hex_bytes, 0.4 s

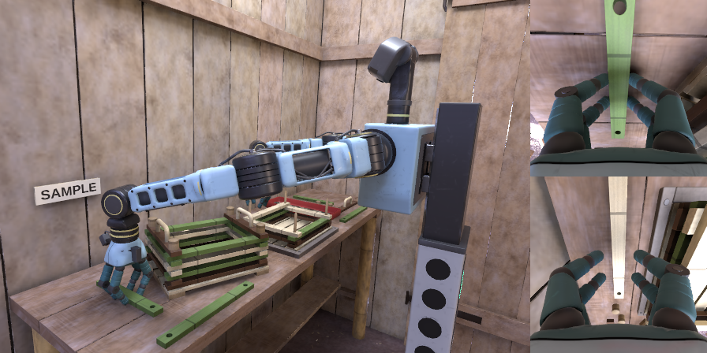R -21 363 1321, 0 100 0, 83 0 -56, 38, tips 18 -27 131, 19 27 131, -19 27 131, -19 -27 131. L -304 423 712, 0 100 0, 56 0 83, 20, tips 19 18 130, 19 -18 130, -19 -18 131, -19 18 131. Base. Camera 437, 1 19 98, 100 -4 0

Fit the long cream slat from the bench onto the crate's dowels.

7F87F7994800800800A71800800800800800800800800800800800800800800800800800800F3D800800800800800800800800800800800800800800800
